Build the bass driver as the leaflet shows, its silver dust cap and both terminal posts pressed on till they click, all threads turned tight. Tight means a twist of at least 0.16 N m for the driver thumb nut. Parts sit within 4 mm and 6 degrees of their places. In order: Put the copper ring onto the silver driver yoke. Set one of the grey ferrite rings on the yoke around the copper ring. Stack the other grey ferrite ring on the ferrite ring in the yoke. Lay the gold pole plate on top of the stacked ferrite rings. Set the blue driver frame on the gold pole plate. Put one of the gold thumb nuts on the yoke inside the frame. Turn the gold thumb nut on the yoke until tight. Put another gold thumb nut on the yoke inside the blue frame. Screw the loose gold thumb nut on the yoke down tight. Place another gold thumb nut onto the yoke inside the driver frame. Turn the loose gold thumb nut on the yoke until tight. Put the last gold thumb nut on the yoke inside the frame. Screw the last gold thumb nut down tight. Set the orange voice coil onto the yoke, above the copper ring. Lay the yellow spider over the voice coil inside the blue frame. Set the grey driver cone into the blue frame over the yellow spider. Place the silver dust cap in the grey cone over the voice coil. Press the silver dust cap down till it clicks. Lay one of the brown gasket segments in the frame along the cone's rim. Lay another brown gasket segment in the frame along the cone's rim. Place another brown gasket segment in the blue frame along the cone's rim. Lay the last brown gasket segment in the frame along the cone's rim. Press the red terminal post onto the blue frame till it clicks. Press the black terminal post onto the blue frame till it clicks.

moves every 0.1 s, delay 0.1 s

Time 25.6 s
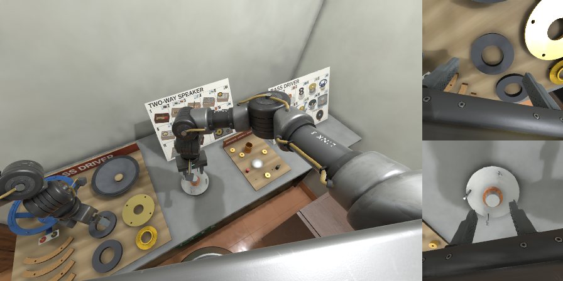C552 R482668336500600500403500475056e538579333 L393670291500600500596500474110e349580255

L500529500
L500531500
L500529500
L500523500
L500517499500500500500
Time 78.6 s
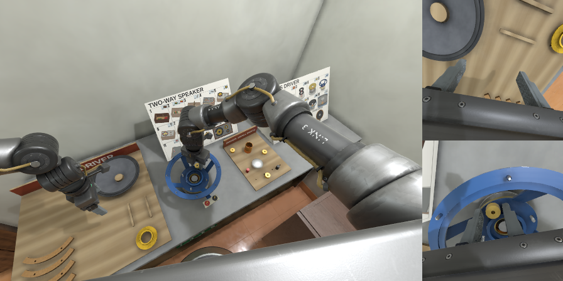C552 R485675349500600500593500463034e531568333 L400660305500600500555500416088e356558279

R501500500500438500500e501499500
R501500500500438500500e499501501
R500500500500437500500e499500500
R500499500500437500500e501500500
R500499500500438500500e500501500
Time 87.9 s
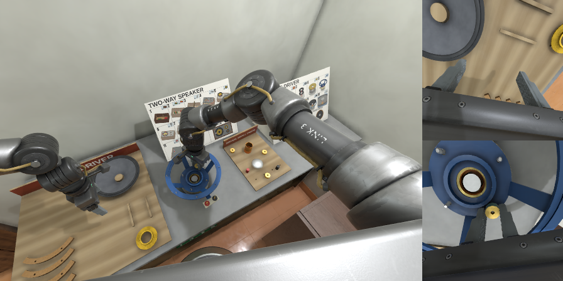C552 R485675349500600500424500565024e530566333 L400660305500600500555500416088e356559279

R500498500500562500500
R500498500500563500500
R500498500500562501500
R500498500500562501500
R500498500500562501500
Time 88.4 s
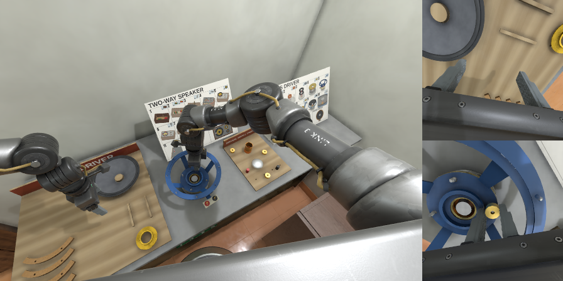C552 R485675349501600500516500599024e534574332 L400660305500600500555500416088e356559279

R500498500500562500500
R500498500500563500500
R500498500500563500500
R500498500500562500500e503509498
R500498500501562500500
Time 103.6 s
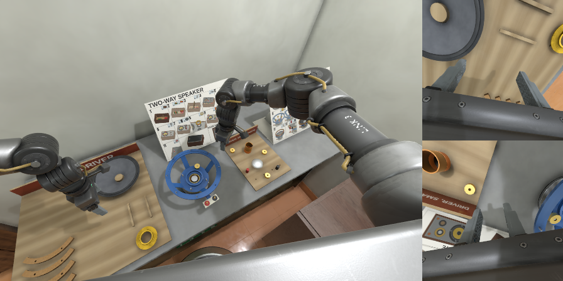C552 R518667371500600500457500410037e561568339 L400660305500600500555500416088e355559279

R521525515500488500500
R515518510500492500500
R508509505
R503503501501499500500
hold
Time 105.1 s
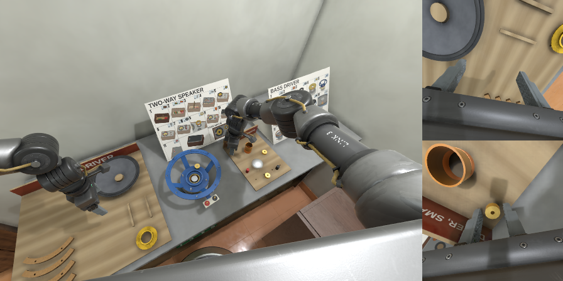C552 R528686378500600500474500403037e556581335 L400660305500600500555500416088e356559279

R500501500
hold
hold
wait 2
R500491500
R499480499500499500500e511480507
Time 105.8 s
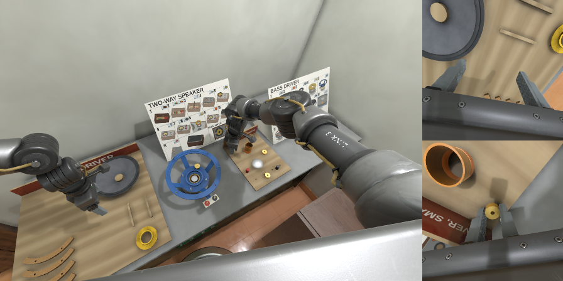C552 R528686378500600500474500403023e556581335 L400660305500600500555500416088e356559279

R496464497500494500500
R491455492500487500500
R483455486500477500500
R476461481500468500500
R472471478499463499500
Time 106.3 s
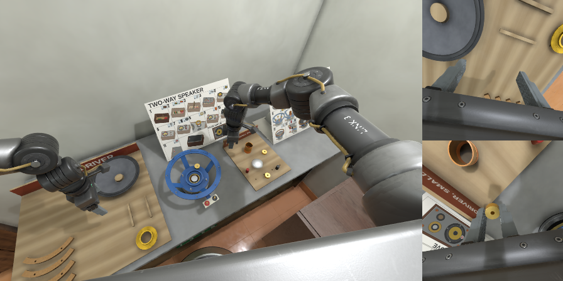C552 R523668374500600501495501400023e562567339 L400660305500600500555500416088e355559279

R470476478499461500500
R471481478499461500500
R471482478500460500500e481476500
R471485477500460500500
R471487477500461500500
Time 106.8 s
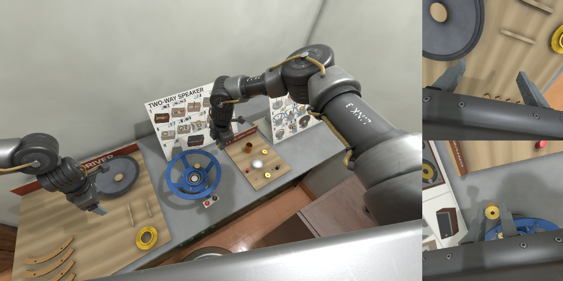C552 R509658364500600500558500418023e556555340 L400660305500600500555500416088e355559279

R471489478499462500500
R470491478500461500500
R472495478500461500500
R471497477500461500500
R471500477500461500500e469489492
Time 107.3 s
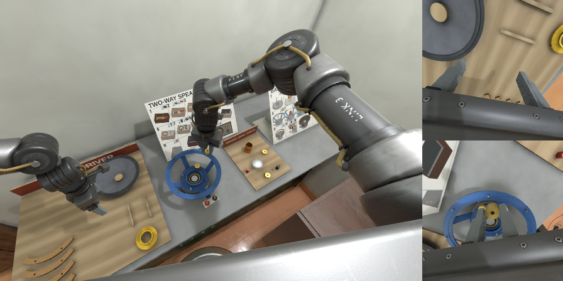C552 R495654353500600500595500470023e545548339 L400660305500600500555500416088e356559279

R471502477500461500500e470497491
R471504478500461500500e474504492
R471506478500461500500e478513493
R471507479500461500500e477515491
R472511478500462500500e477519491
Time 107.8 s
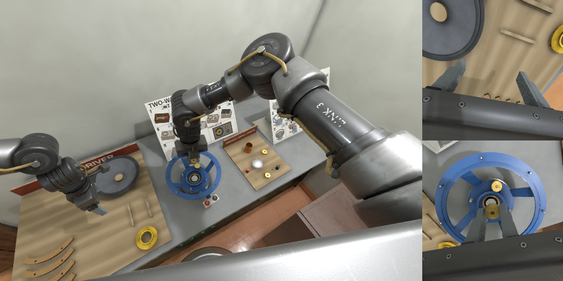C552 R481655343500600500594500535023e531548335 L400660305500600500555500416088e356559279

R476522481500467500500e479527490
R482533486500475500500e484537490
R490533492500486500500e491536492
R496526496500494501500e496526495
R500514500e499513498
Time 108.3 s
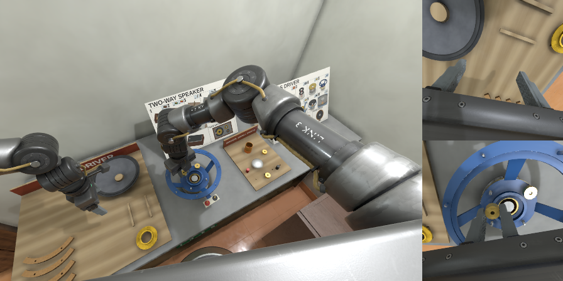C552 R472667336501600500571500570023e522562330 L400660305500600500555500416088e356559279

Re500506500
R500500500500500500500
hold
hold
R497500503
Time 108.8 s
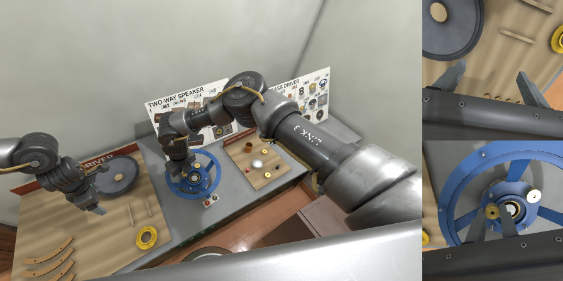C552 R472669336500600500571500571023e522565330 L400660305500600500555500416088e356558279

R494500507e494505496
R492500508e493508495
R493501507e494508495
R495502504e496506497
R499504502
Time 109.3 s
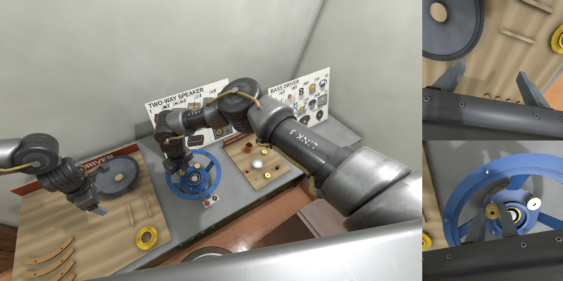C552 R469670339500600500571500571023e520568328 L400661305500600500555500416088e356559279

R500505500
R501504500
R500504500
R500504500
R500507500
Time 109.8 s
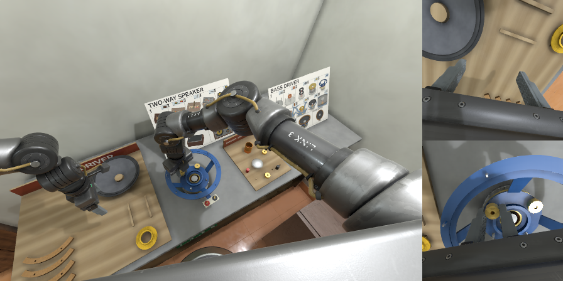C552 R469672339500600500571500571023e519569327 L400660305500600500555500416088e355559279

R500510500
R500508500
hold
R500500500
hold
hold
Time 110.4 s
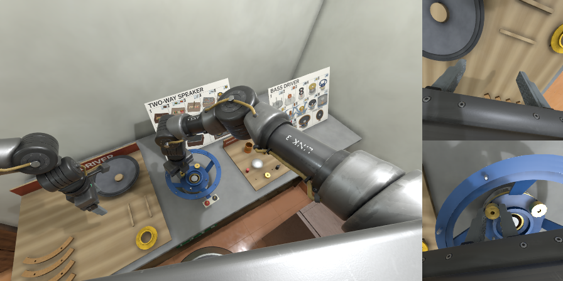C552 R469675339500600500571500571023e518572326 L400660305500600500555500416088e355559279

R500500500500523500500
R500501500500545500500
R500501500500560500500
R500501500500562500500
R500501500500562500500
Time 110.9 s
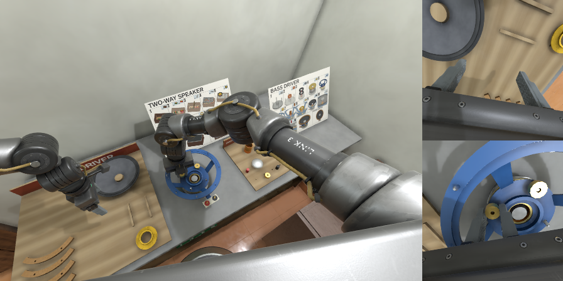C552 R469675339500600500598500521023e520576326 L400660305500600500555500416088e355559279

R500501500500562500500
R500501500501561500500
R500500500500561500500
R500500500500562500500
R500500500500561500500
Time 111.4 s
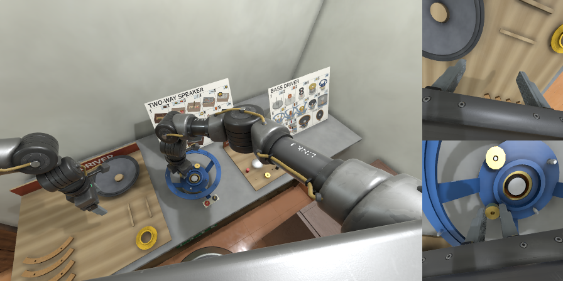C552 R469675339500600500569500427023e522583325 L400660305500600500555500416088e355559279

R500500500500562500500e500507497
R500500500500562500500e500503498
R500500500500561500500e499499500
R500500500500561500500
R500500500500562500500e500501500
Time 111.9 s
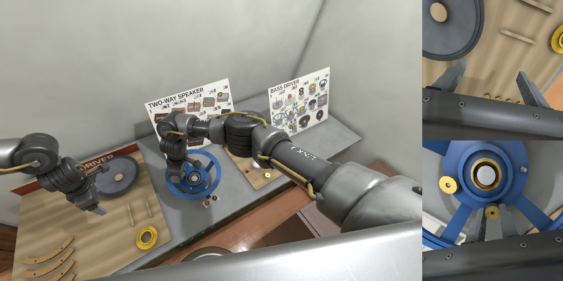C552 R469675339500600500474500403023e523586323 L400660305500600500555500416088e355559279

R500500500500561500500e500499500
R501500500501561500500
R501500500501559500510
R500500500500542500500
R500500500500523500500
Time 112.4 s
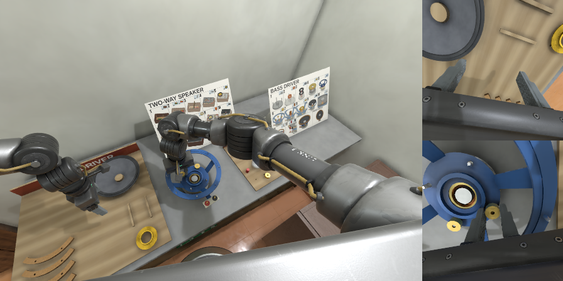C552 R469675339500600500405500469032e524588323 L400660305500600500555500416088e356559279

R500500499500508500500
hold
hold
hold
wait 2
R500500500500477500500e498492503
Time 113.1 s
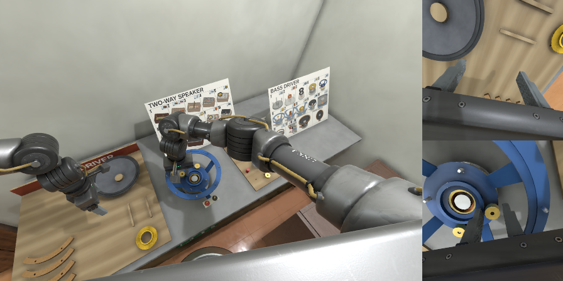C552 R469676339500600500402500481033e523590322 L400660305500600500555500416088e356559279

R500500500500454500500
R500499500500439500500
R500500500500437500500
R500500500500437500500
R501500500500437500500
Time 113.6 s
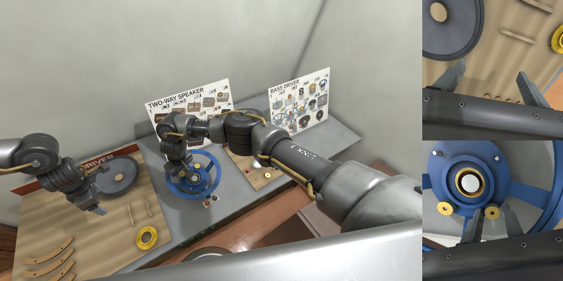C552 R469676339500600500445500416033e523585324 L400660305500600500555500416088e356559279

R501499499499438500500e495483505
R501499500500438499500
R500499500500437500500
R500500499500437500500
R500500499499437500500
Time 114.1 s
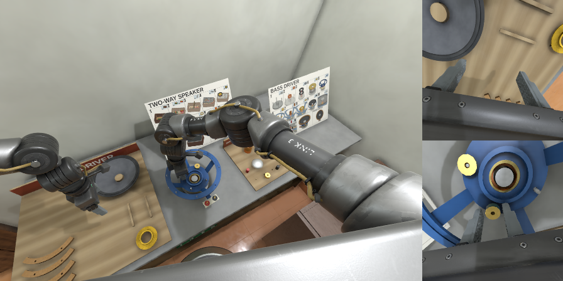C552 R469675339500600500545500411033e521578326 L400660305500600500555500416088e356559279

R500500500500438500500
R501499500500437500500
R500499500500438500500e498494500
R500500500500437500500e500499500
R500500500500437500500e501503500
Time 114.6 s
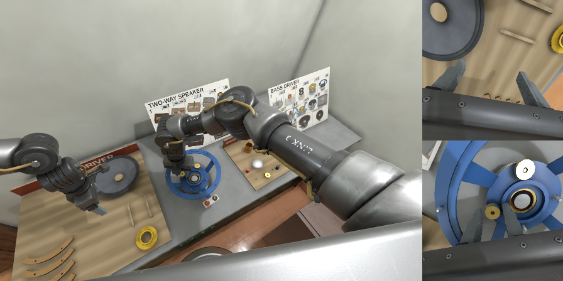C552 R469675339500600500600500494033e518572326 L400660305500600500555500416088e356559279

R501500500500437500500e500499500
R501499500500437500500e500500501
R500500500500437500500e500499500
R500500500500438500500e500500500
R500499500499437500500e500500500
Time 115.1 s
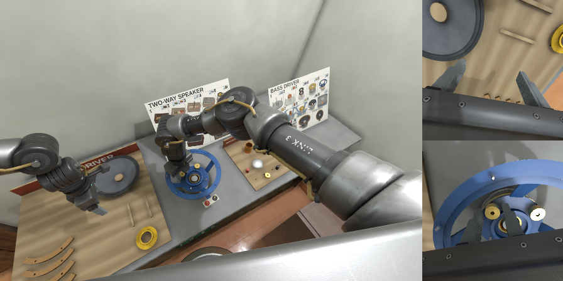C552 R469675339500600500556500583033e518572326 L400660305500600500555500416088e356559279

R500500500499437500500e500500500
R500500500500437500500e500501500
R500500500500437500500e500499500
R500499500500437500500e500498500
R500500500500440500467
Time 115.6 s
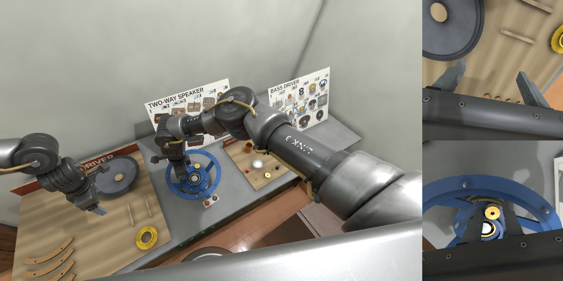C552 R469675339501600500456500590033e518572326 L400660305500600500555500416088e355558279

R500499500500457500500
R501500499499477500500
R500500500500492500500
hold
hold
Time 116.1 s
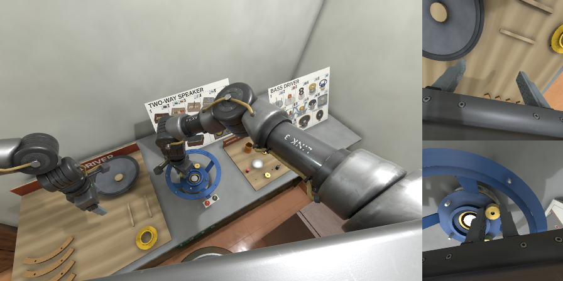C552 R469675339500600500418500557024e517570326 L400660305500600500555500416088e356559279

hold
R500500500500500500500
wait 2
R500500500500523500500
R500500500500546500500
R500500500500561500500
R500500500500562500500
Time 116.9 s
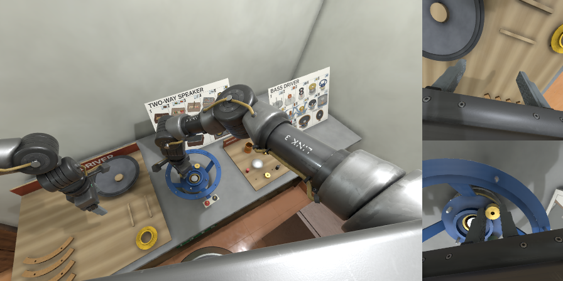C552 R469675339501600500436500577024e518571326 L400660305500600500555500416088e356559279

R500500500500562500500
R501500500500563500500
R501500500501562500500
R501500500501562500500
R501500500501561500500
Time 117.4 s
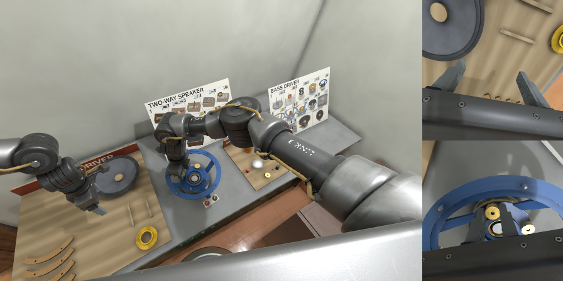C552 R469675339501600500534500594024e521579325 L400660305500600500555500416088e356559279

R500500500500562500500
R500500500500562500500
R500500500500562500500
R500500500501562500500e502507498
R500500500501562500500e501502500
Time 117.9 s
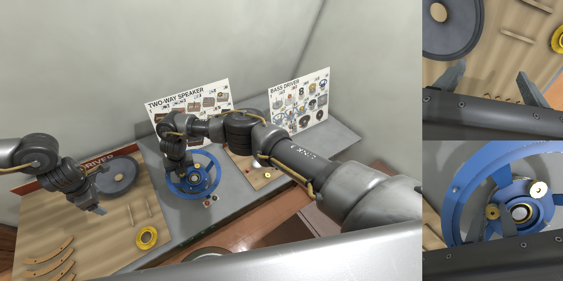C552 R469675339500600500598500520024e523586324 L400660305500600500555500416088e355559279

R500500500500562500500e500500500
R500500500500563500500e500499500
R500500500500562500500e500499500
R500500500500562500500e500499500
R500500500500562500500e500500500
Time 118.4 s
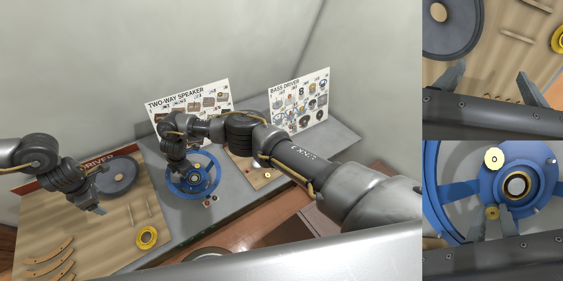C552 R469675339500600500567500426024e523586324 L400660305500600500555500416088e355559279

R500500500500563500500e500501500
R500500500500563500500e500501500
R500500500501563500500e499501500
R500500500501562500500e499500500
R500500500500562500500e499500500
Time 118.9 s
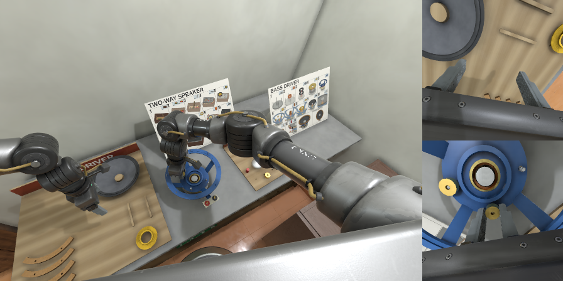C552 R469675339500600500471500404024e523586324 L400660305500600500555500416088e355559279

R500500500500562500500
R500500500500559500510
R500500500500543500500e500505498
R500500500500523500500
R500500500500508500500
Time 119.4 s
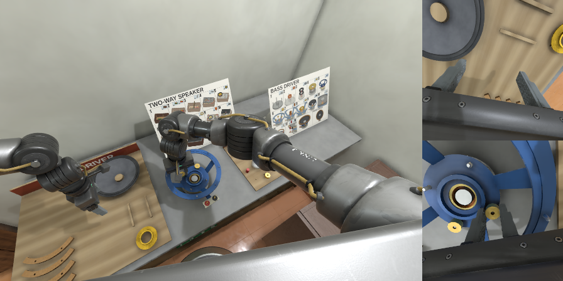C552 R469675339500600500405500468024e523589323 L400660305500600500555500416088e356559279

hold
hold
hold
hold
R500500500
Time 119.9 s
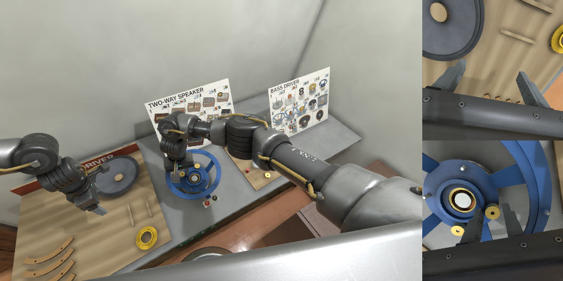C552 R469675339500600500403500475034e523588323 L400660305500600500555500416088e355559279

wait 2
R500500500500477500500
R500500500500454500500
R500499500500440500500
R500499500500438500500
R501500500500438500500
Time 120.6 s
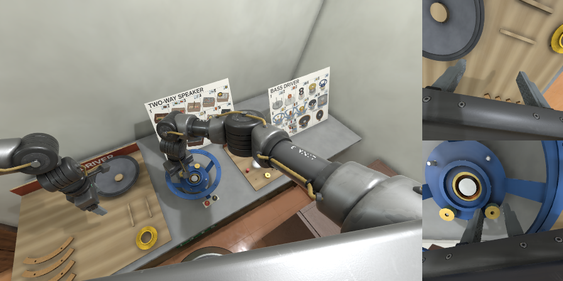C552 R469675339500600500433500426034e523586324 L400660305500600500555500416088e356559279

R501500500500437500500e497485505
R501500500500438500500
R500499500500438500500
R500499500500438500500
R500499500500437500500
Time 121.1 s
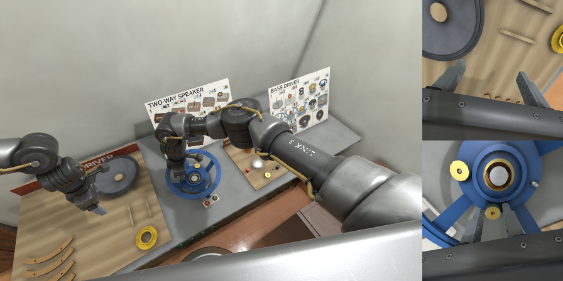C552 R469675339501600500530500405034e521579326 L400660305500600500555500416088e355558279

R500499500500438500500e493482502
R500500500499437500500
R500500500499438500500e495489500
R500500500500438500500e499497500
R500499500500439500500e501500500
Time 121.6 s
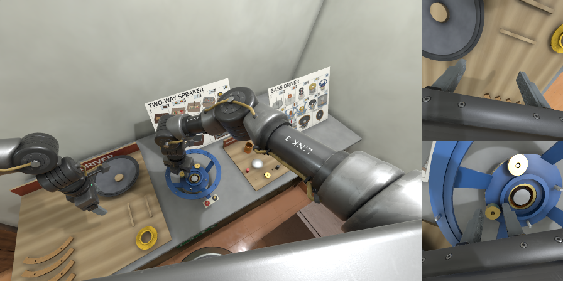C552 R469675339501600500597499477034e518572326 L400660305500600500555500416088e356559279

R501500500500438500500e501500500
R500500500500437500500e501501500
R500500500500437500500e500499500
R500499500500438500500e500498501
R500499500499438500500e500498500
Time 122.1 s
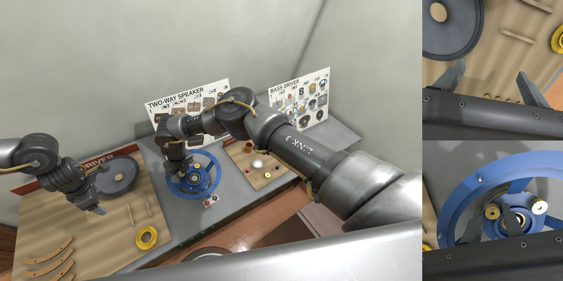C552 R469675339501600500569499572034e518572326 L400660305500600500555500416088e355559279

R500500500499438500500e501500499
R500500500500437500500e500500500
R500500499500437500500e501500500
R500500500500438500500e500499500
R500499500499438500500e500498500
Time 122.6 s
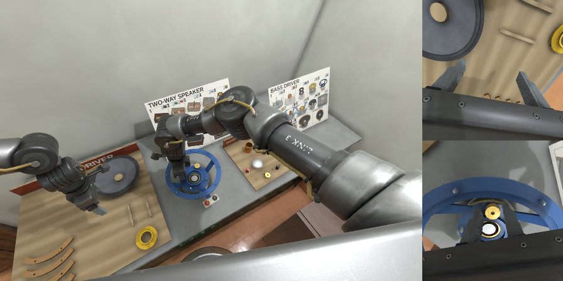C552 R469675339501600500473500596034e518572326 L400660305500600500555500416088e355559279

R500500500500441500466
R501500500500457500500
R501500500500476500500
hold
hold
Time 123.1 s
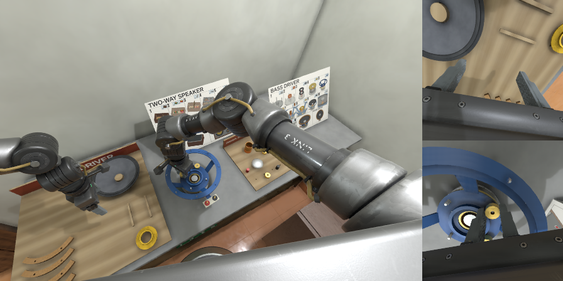C552 R469675339500600500417500556024e517569326 L400660305500600500555500416088e356558279

hold
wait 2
R500500500500523500500
R500500500500546500500
R500500500500561500500
R500500500500562500500
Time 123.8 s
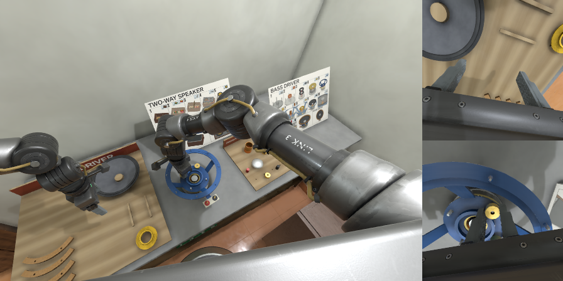C552 R469675339501600500443500582023e518571326 L400660305500600500555500416088e355558279

R500500500500562500500
R500500500500562500500
R500500500500562500500
R500500500501563500500
R500500500501562500500
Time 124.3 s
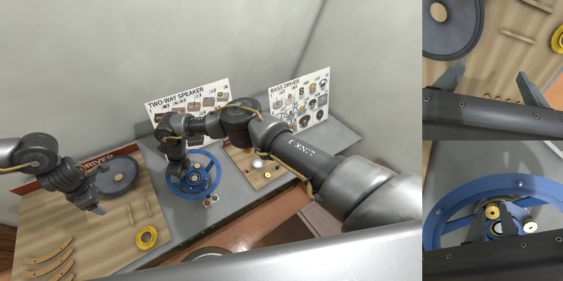C552 R469675339501600500541500591023e521579325 L400660305500600500555500416088e355558279

R500500500501562500500
R500500500501562500500
R500500500501563500500
R500500500501563500500e502507497
R500500500500563500500e501500499
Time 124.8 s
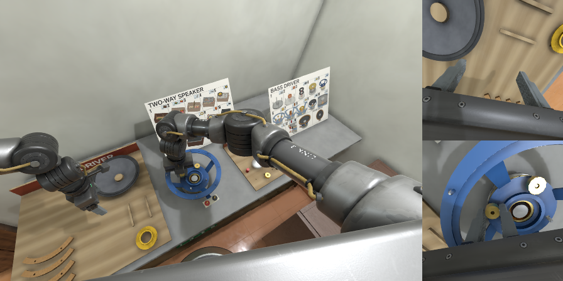C552 R469675339501600500599499511023e523585324 L400660305500600500555500416088e355558279

R500500500500563500500e500498500
R500500500501562500500
R500500500501562500500e501501500
R500500500500563500500e501499500
R500500500500562500500e501499500
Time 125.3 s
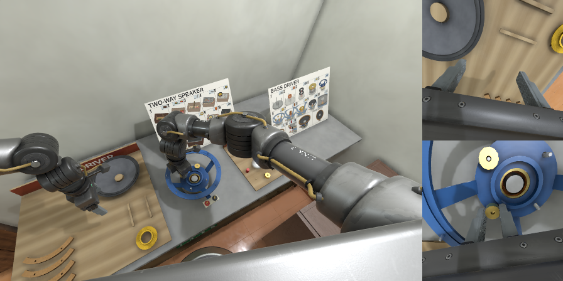C552 R469675339501600500560500420023e523587323 L400660305500600500555500416088e355559279

R500500500501563500500e501500500
R500500500501562500500e501500500
R500500500501562500500e501500500
R500500500500562500500e501500500
R500500500501563500500e501500500
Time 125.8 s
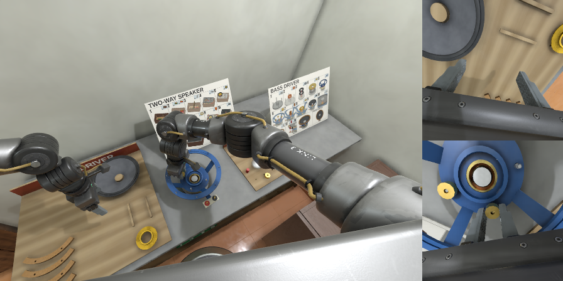C552 R469675339501600500462500407023e523586323 L400660305500600500555500416088e355559279

R500500500501563500500
R500500500501560500510e502506498
R500500500500542500500
R500500500500523500500
R500500500500509500500
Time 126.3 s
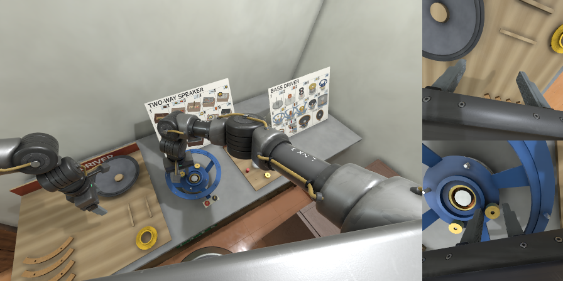C552 R469675339501600500404500471033e523588323 L400660305500600500555500416088e355559279

hold
hold
hold
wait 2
R501499499500476500500
R501499500500453500500
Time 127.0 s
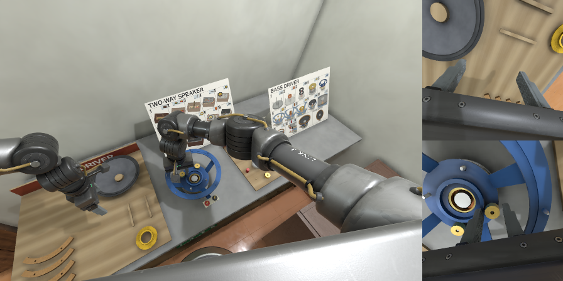C552 R469675339501600500403501475033e523588323 L400660305500600500555500416088e355559279

R501499500500439500500
R500500500500438500500
R500500499500438500500e496485505
R499500500500437500500
R500499500499437500500
